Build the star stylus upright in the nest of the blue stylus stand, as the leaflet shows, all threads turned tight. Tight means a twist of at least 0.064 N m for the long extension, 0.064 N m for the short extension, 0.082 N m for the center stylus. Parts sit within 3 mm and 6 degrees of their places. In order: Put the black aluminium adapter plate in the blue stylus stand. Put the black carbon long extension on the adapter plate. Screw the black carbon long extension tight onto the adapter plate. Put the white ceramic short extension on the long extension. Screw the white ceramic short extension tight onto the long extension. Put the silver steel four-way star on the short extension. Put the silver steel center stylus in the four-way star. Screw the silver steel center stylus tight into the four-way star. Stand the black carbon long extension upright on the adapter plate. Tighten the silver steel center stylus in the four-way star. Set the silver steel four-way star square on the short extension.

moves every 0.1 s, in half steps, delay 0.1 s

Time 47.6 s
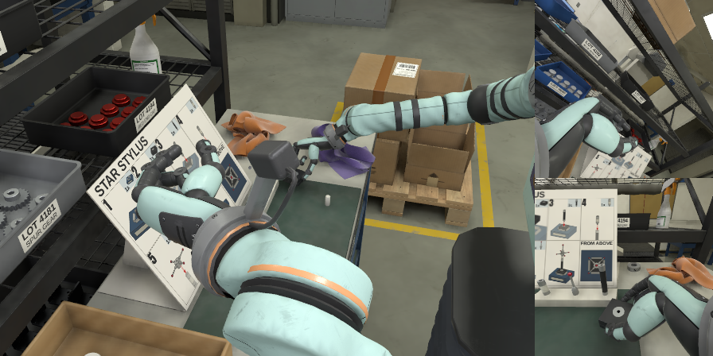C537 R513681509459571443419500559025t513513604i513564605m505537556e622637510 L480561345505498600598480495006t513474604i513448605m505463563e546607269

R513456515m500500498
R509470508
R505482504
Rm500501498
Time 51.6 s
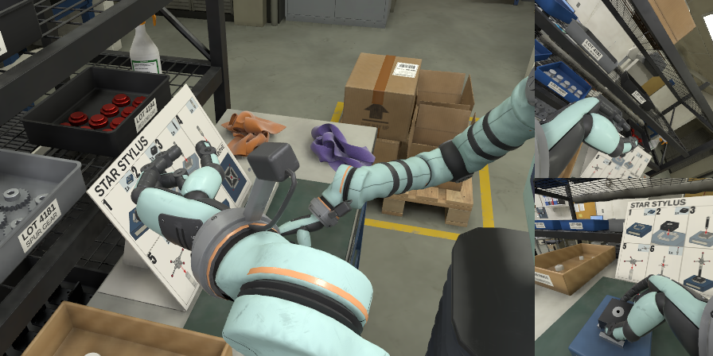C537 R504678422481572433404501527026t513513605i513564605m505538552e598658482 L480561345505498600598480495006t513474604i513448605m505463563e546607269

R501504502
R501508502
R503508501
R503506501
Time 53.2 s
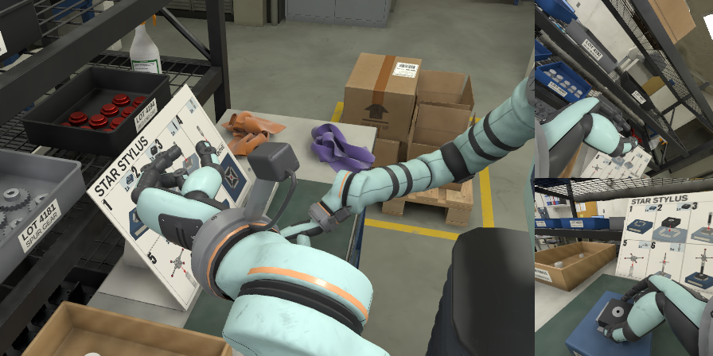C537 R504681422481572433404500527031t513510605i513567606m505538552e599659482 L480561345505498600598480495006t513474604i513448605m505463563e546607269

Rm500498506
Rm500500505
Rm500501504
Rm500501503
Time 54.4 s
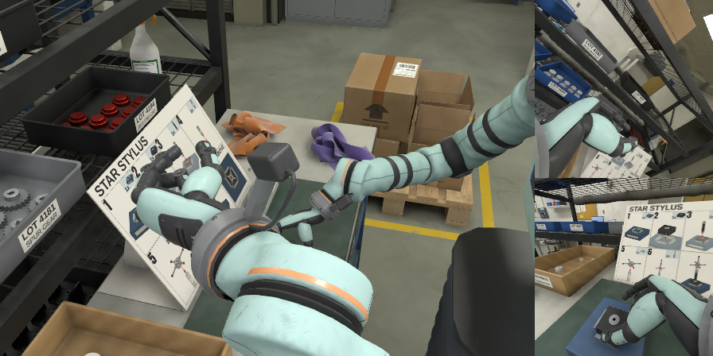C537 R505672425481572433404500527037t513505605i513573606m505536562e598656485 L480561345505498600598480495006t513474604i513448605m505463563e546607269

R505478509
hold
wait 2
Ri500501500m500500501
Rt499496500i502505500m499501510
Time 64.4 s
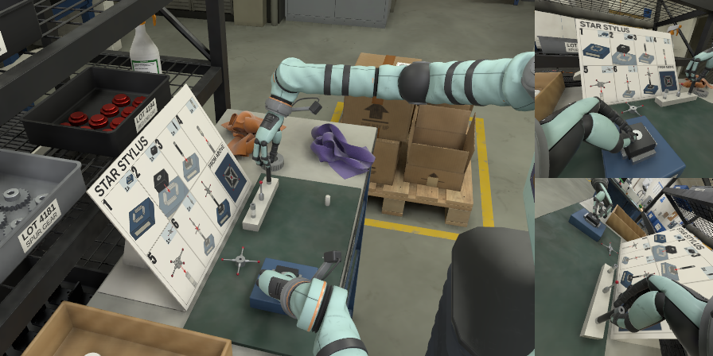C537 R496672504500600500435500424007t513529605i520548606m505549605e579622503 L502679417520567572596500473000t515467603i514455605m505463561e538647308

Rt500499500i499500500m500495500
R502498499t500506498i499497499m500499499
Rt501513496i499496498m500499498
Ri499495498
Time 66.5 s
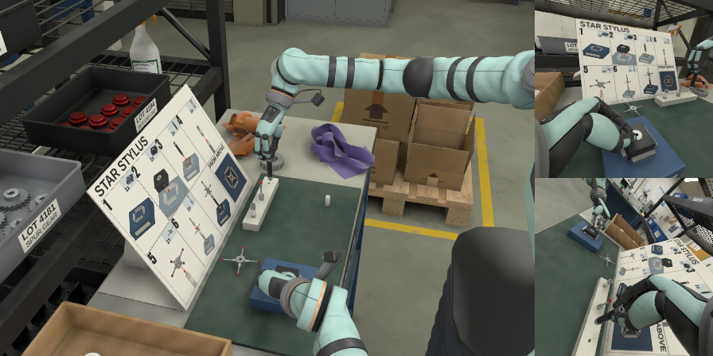C537 R497663491499600500439499421003t513531604i521546605m506548605e582621506 L502679417520567572596500473000t515467603i514455605m505463561e538647308

R512488392496484500500t502513496i498493497
R511488390496484500500m499493497
R511490390496484500500
R511488390497484502500m500494497
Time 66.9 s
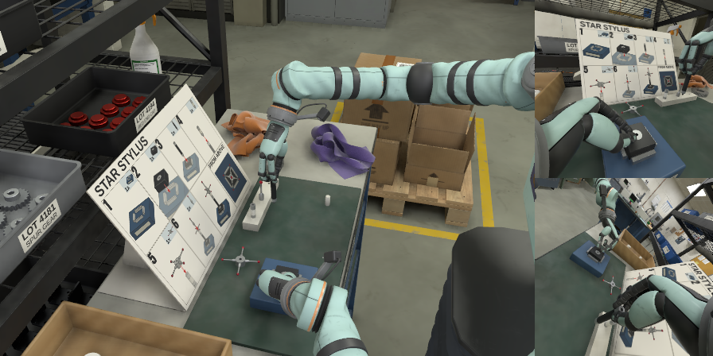C537 R499661468499600498449497414003t513531604i521546605m505547605e580624504 L502679417520567572596500473000t515467603i514455605m505463561e538647308

R512488392497484502500
R512488392497484499500
R512488392497486499500
R510488393497486502500
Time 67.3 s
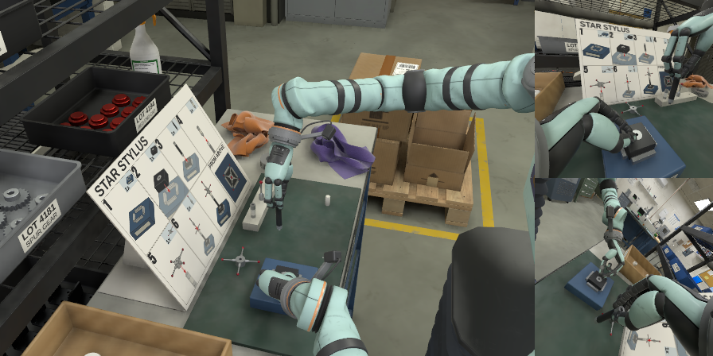C537 R502659444499600496459496409003t513531604i521546605m505547605e574625498 L502679417520567572596500473000t515467603i514455605m505463561e538647308

R511488395497484502500
R511494406497486502500
R508506429498490501500
R506514458498494501500
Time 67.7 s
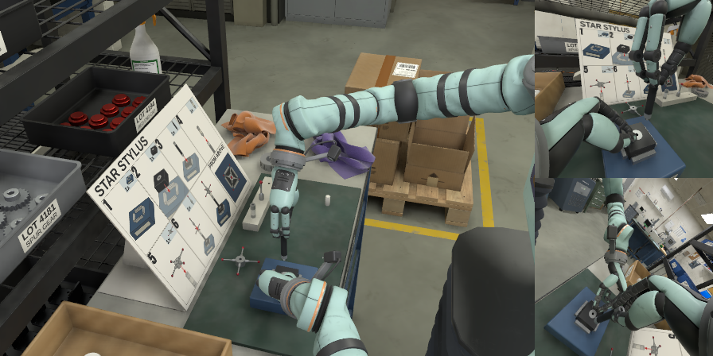C537 R503659424498600494469494405003t513531604i521546605m505547605e568627490 L502679417520567572596500473000t515467603i514455605m505463561e538647308

R504518484
R502514496
hold
R501500502
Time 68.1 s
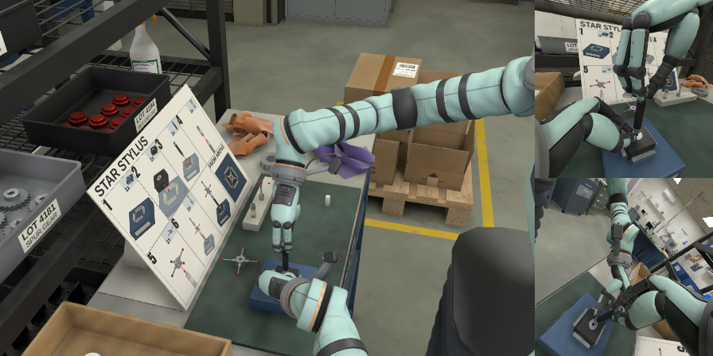C537 R504662421498600494470493405003t513531604i521546605m505547605e568629489 L502679417520567572596500473000t515467603i514455605m505463561e538647308

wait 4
R503498501
hold
hold
hold
R501498502
hold
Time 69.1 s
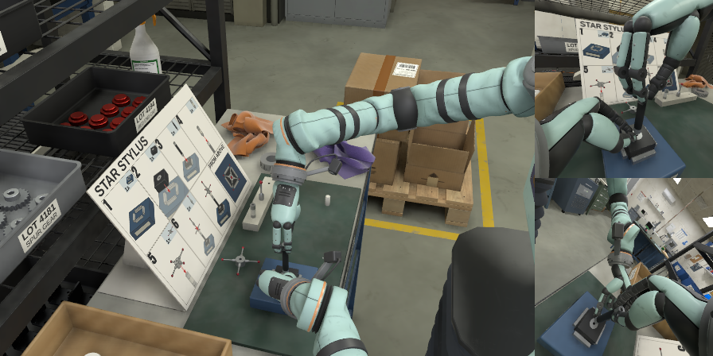C537 R504662422498600494470493405003t513531604i521546605m505547605e568630489 L502679417520567572596500473000t515467603i514455605m505463561e538647308

R499500503
R499502503
R501504502
R501506502
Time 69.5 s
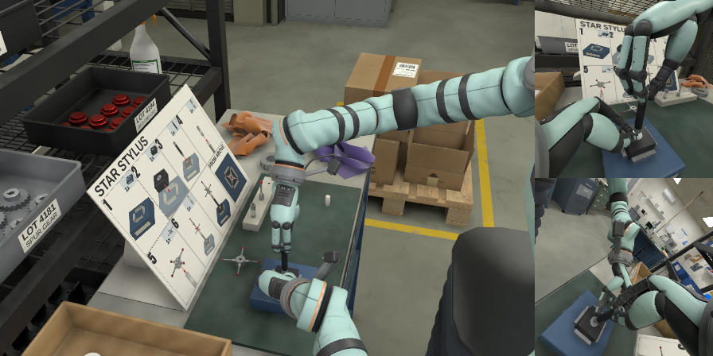C537 R503663422498600494469493405003t513531604i521546605m505547605e568630489 L502679417520567572596500473000t515467603i514455605m505463561e538647308

R502504499
R502502499
hold
hold
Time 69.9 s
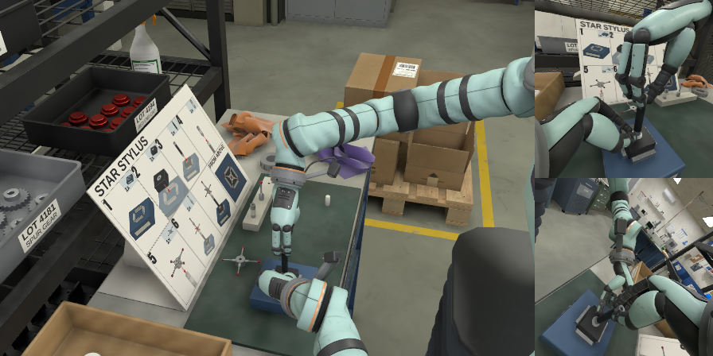C537 R504664422498600494470493405003t513532604i521547605m505547605e568631489 L503679417520567572596500473000t515467603i514455605m505463561e538647308

hold
R500498500507524496500
R499500498512550493500t502510496
R502500499509576495500e510502510
R502500499503596498500
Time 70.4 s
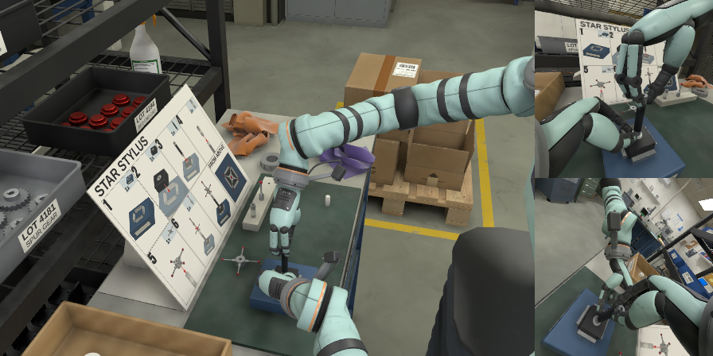C537 R503664422500600500446500416003t514532604i521547605m505547605e569630490 L502679417520567572596500473000t515467603i514455605m505463561e538647308

R502500499500606500500
R502500499501608502500e495530468
R501500497501608502500 Li499498500
R501500497501606502500t501508498i498495499m500497499
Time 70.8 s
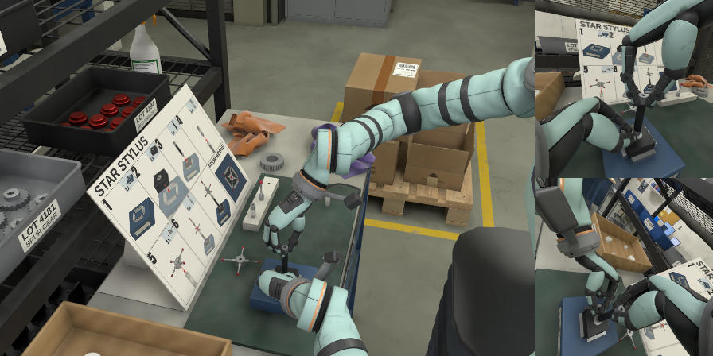C537 R504664422501600500402501480003t514531604i521546605m505547604e568635484 L503679417520567572596500473000t515468604i514454605m505463561e538647308

R501500497501586502500t500503500i499499500m500499500
R501500497501562502500t500500499i500501500m500501500 Lt498500500i499500500
R501500497502534499500t501500500i501502500m500502500 L502502499t498496499i500503499m500500498
R502500499t501499500i501503500m500502500 Lt499495499i501504499m500500497
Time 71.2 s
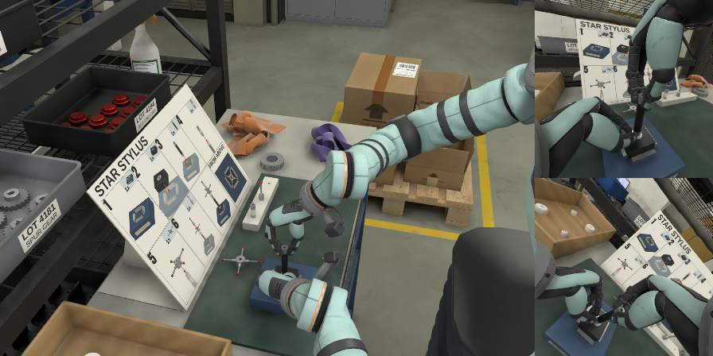C537 R503664421500600499407500536005t513529605i520546605m505547605e566640473 L502679417520567572596500472000t514468604i514454604m505463561e538647308

Rt501498500i500503500m500503500
Rt501496499i500506500m500506500 Lt498498499i500502499m500500497
Rt500495499 Lt498499500i499500500
Rt500497500i499504500 Lt498500500m500500498
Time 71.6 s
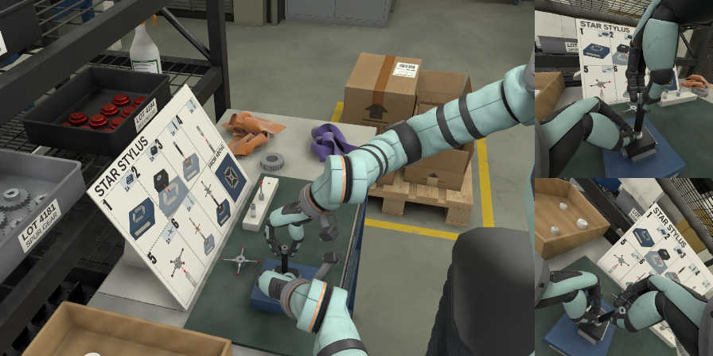C537 R503664421500600500407500538012t514527604i521551605m505552605e566640472 L502679417520567572596500473000t515466603i514456604m505463558e538647308

R503496501500490500500m500501501 Lt498501500i500499500
R503496501500468500500t499500501 Li500498501m500500501
R503498501500440500500t499500500 Lt498502501
R502498503498414501500 Lm500500502
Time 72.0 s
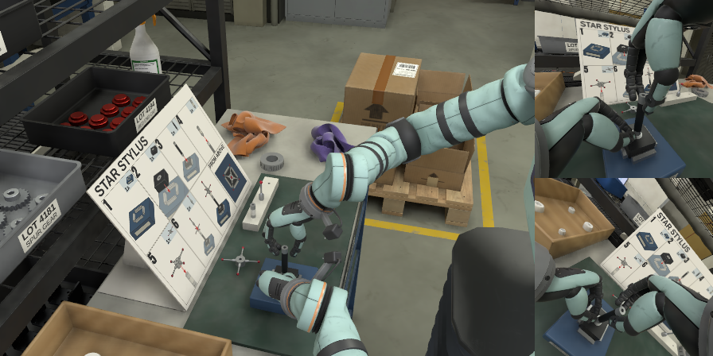C537 R504665421501600500402501521017t513524605i520554605m505554605e567638479 L502679417520567572596500473000t515466603i514456604m505463557e538647308

R502496503498396501500
R502494503498390501500 Li499498500
R501496502497390499500 Lt498502500m500500501
R499496503497388499500 Lt498503500m500500502
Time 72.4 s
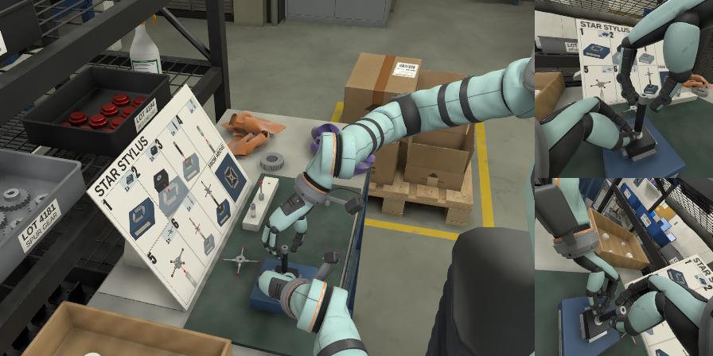C537 R504665421500600501415501447017t512524604i520554605m505554606e569630491 L502679417520567572596500473000t515466604i514455604m505463559e538647308

R499494503497390499500e479480491 Li500498501
R498494501497390499500
R497494499497390499500 Lt498499500i500501500
R499494498498390501500 Lt498498500m500500498
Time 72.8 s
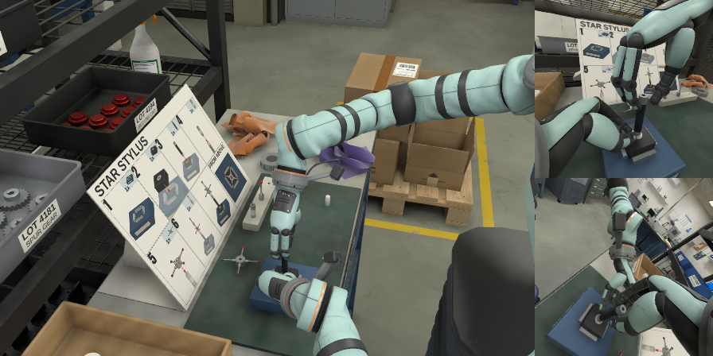C537 R504665422500600501483501401017t512524604i520554605m505554606e562625485 L502679417520567572596500473000t515467603i514455604m505463560e538647308

R501494497500388500500
R501494497500388500500 Lt498500500i500499500
R499494498500400500500t500505500i500495500m500494500 Lt498501500
R502496499502422499500 Li500498500
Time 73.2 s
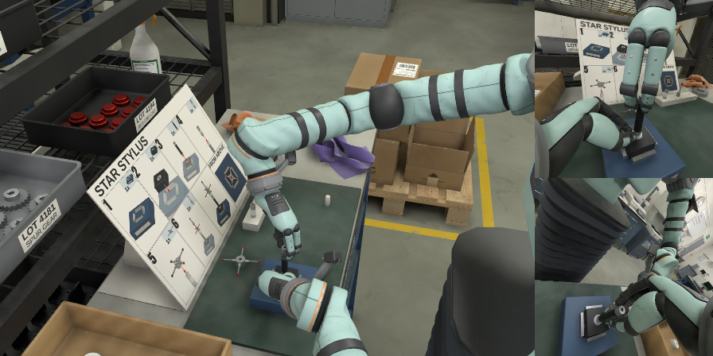C537 R503664422499600499561500421017t512524604i520554605m505554606e550617468 L502679417520567572596500473000t515466604i514455604m505463559e538648308

R502496499502450499500i500495500m500494500 Lt498502501i499498501m500500501
R503496501500476500500t500504500i500494500 Li499499501
R503496501500504500500t500504500i500499500m500500499 Lt498499500i500501500
R504498502503532501500t500503500 Lt498500500i499500500m500500499
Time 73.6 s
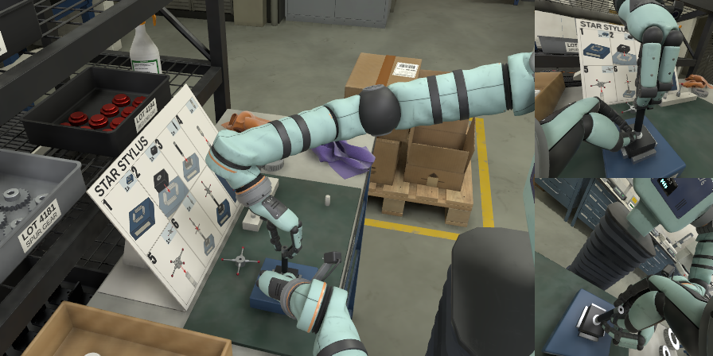C537 R503664421500600499582499443007t512529605i520549606m505548606e548615462 L502679417520567572596500473000t515467604i514455605m505463559e538648308

R504498502503558501500t501503499i499497499m500496499 Lt498501500i500499500
R504498502500586500500t501507497i499494498m500494498
R504498502498604501500t502510496i499493497m500492497 Lt498501500i500498501m500500501
R504498502498610501500i499495498m500494498 Lt498502500
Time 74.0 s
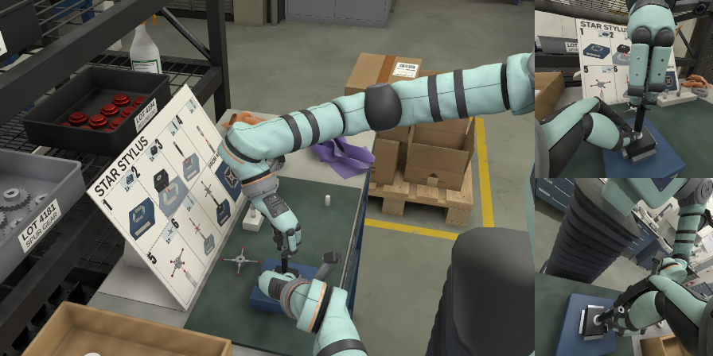C537 R503664421500600501543501410005t512530604i520547605m506547605e556621477 L502679417520567572596500473000t515467604i514455604m505463558e538647308

R504498502498610501500 Li499497501
R503498501498610501500e555524560 Lm500500501
R504500500498610501500m499494497
R504500500498610501500 Lm500500501
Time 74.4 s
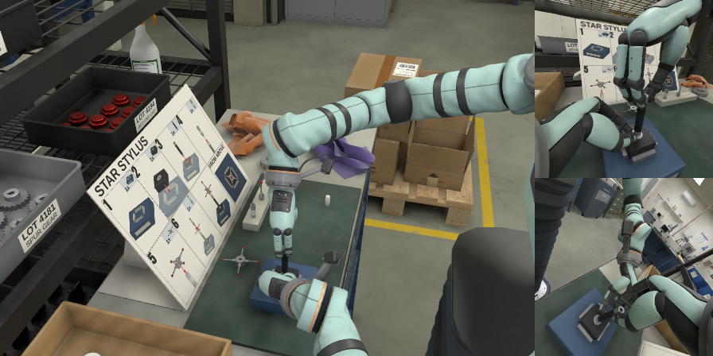C537 R503664422500600502461502408004t512531604i520547605m506547606e567625491 L502679417520567572596500473000t515468604i514455604m505463560e538648308

R503500498498610501500e517518506
R503498498498610501500
R502498499498610501500 Lm500500501
R501500497501610502500
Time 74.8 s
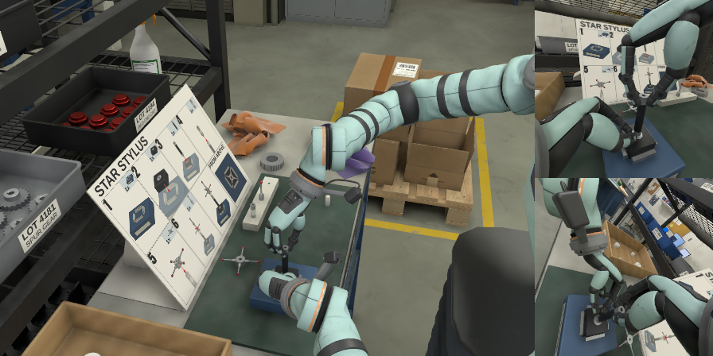C537 R504664421501600500406501467004t512531604i520547605m505548606e568629488 L503679417520567572596500472000t515468604i514455604m505463560e538647308

R501498497501600502500t502505498i499497499m500497498
R501498497501578502500t500501500i500499500m500500501
R501498497503540501500t500499500i500501500m500501500
R502498499503492501500t500499500i500502500m500502500
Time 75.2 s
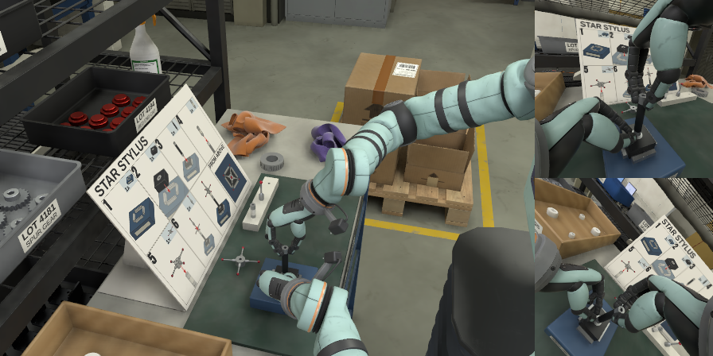C537 R504664421500600499405500531005t511530604i520547605m505548606e564634478 L503679417520567572596500473000t515468604i514455604m505463561e538647308

R503498501502448499500t501498500i500503500m500503500
R502498503500414500500t501498500i500504500m500504500
R502498503500396500500t500496500i500504500m500505500
R501496502500390500500t500498500i500504500m500504500
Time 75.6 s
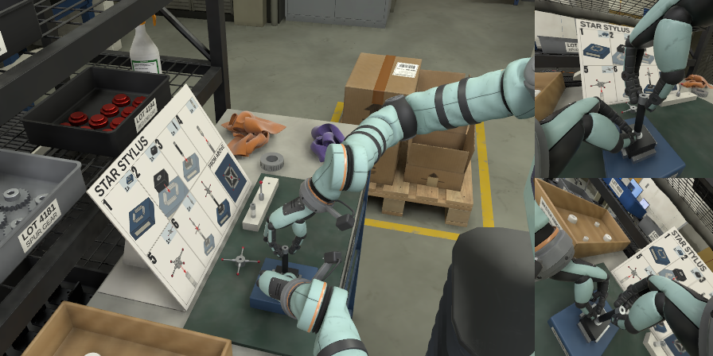C537 R504665421501600501401501485011t512528604i520550605m505551606e567629488 L503679417520567572596500473000t515468604i514455604m505463561e538647308

R501496502497390499500t500498500
R499496503497390499500t501499500e497478511
R498494504497390499500
R498496501497390499500
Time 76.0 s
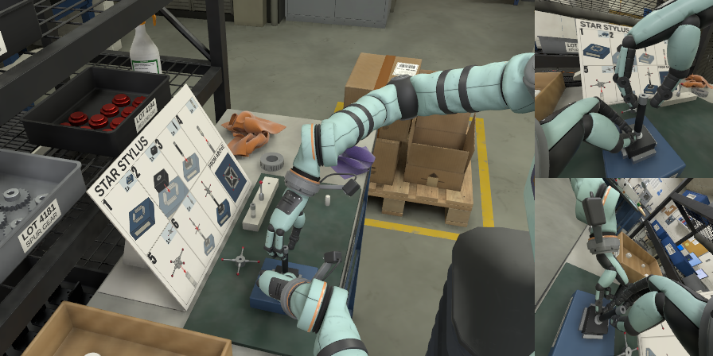C537 R504664422500600502445501417016t512526604i520554605m505554606e566624491 L503679417520567572596500473000t515468604i514455604m505463561e538647308

R499496498497390499500
R499496498499390498500
R500494500499390498500
R502496499499390498500
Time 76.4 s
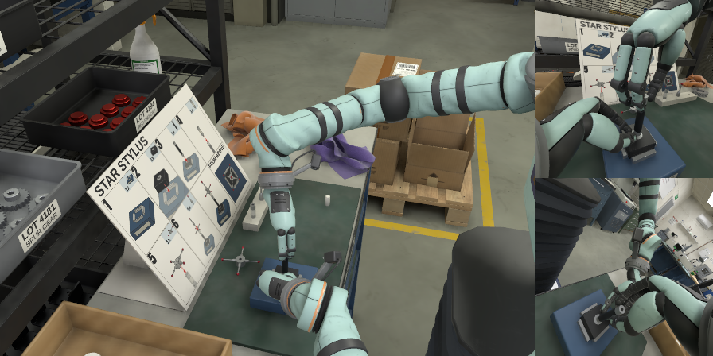C537 R503664422500600500524500403016t513525604i520554605m505554606e556619478 L502679417520567572596500473000t515468604i514455604m505463561e538647308

R501496497500400500500t500503500i500495500m500494499
R501494497502422499500
R502496499502448499500t500503501i500495500m500495500
R503496501503476501500t500503500i500495500m500495500
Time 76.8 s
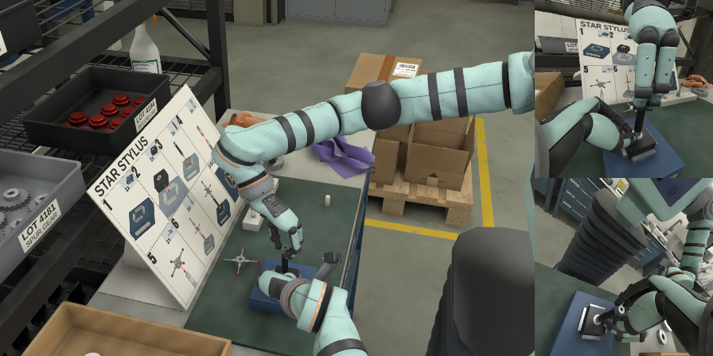C537 R503664421500600499579499439010t513528604i520550605m505550605e548614462 L502679417520567572596500472000t515468604i514455604m505463561e538647308

R503496501501504502500t500503500i499500500m500501500
R502498503500532500500t500505500m500501500
R502498503500558500500t500501499i499497499m500499499
R504500502500586500500t500504499i499494499m500495499
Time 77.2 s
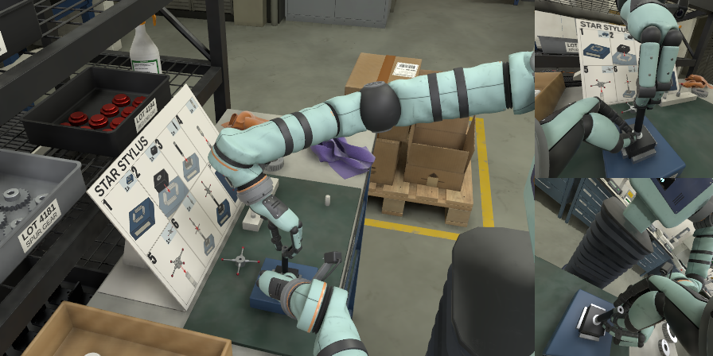C537 R503664421500600500572500430007t513530605i520550606m505550605e550616468 L502679417520567572596500473000t515468604i514455604m505463561e538647308

R505500501500604500500t501507497i499492498m500493497
R504498502500610500500t502509497m499494498
R503498501498610501500
R503498501498610501500t502509497
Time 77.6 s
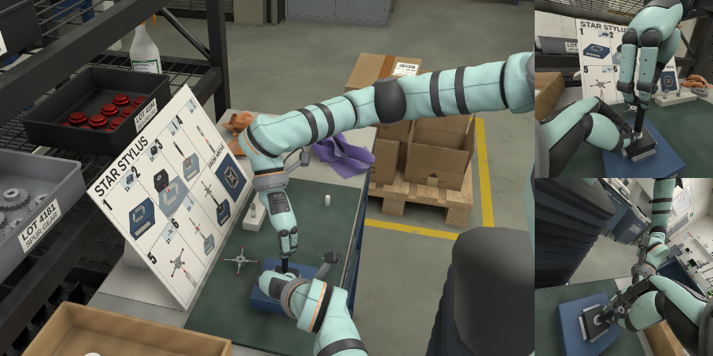C537 R503664422500600502492502400004t512531604i520547605m505547605e561621486 L502679417520567572596500473000t515468604i514455604m505463561e538647308

R503498501498610501500m500495498e541508548
R504500500497610502500
R503500498498610501500
R503500498498610501500
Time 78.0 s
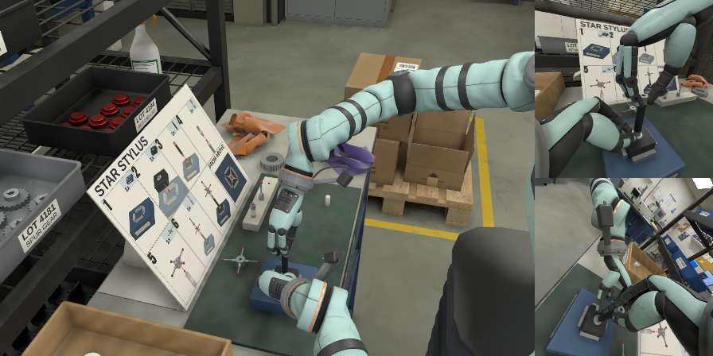C537 R504664422501600501427501431004t512531604i520547605m505547605e567623493 L503679417520567572596500472000t515468604i514455604m505463561e538647308

R502498496499610503500
R501498497501610502500
R501498497501600502500t501505499i499497499m500497499
R501498497501578502500t500501500i500499500m500499500
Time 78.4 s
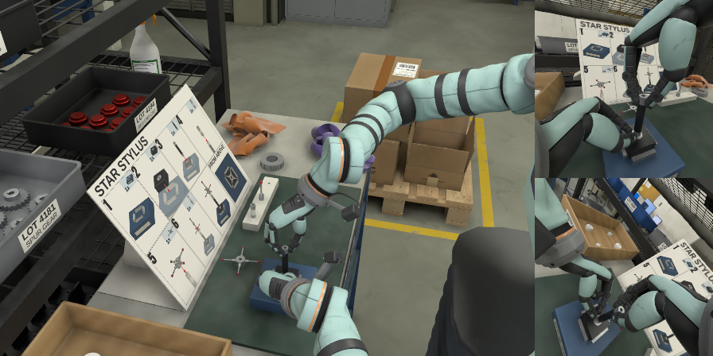C537 R504664421500600499400501506004t512531604i520547605m505547605e563628484 L503679417520567572596500473000t515468604i514455604m505463561e538647308

R501498497501552502500t500499500i500501500m500501500
R500498500503524501500t500499500i500502500m500502500
Rt501498500i500503500m500503500
Rt501498500i500504500m500503500
